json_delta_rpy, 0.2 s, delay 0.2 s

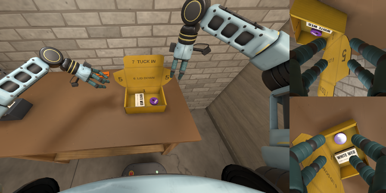R 492 -174 1127, -3 1 -100, -93 38 3, 36, tips 19 -25 131, 19 27 131, -19 26 132, -19 -26 131. L 537 194 1047, 15 -67 -73, 91 38 -16, 32, tips 19 24 131, 19 -24 131, -19 -24 131, -19 24 131. Base. Head -3 51. Camera 130 -3 1409, 62 -4 -78, -6 -100 0

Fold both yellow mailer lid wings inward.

{"right": {"position": {"x": 25.0, "y": -1.4, "z": -1.6}, "rotation": {"roll": 0.1, "pitch": -0.1, "yaw": 6.0}, "grip": 0.29, "thumb": {"thumb_x": 0.0, "thumb_y": -6.9, "thumb_z": 2.1}, "index": {"index_x": 0.0, "index_y": 11.4, "index_z": 2.9}, "middle": {"middle_x": 0.0, "middle_y": 9.3, "middle_z": 2.8}, "ring": {"ring_x": 0.0, "ring_y": -10.4, "ring_z": 2.8}}, "left": {"position": {"x": 12.3, "y": -5.4, "z": 3.2}, "rotation": {"roll": -2.6, "pitch": -2.9, "yaw": -5.1}}}
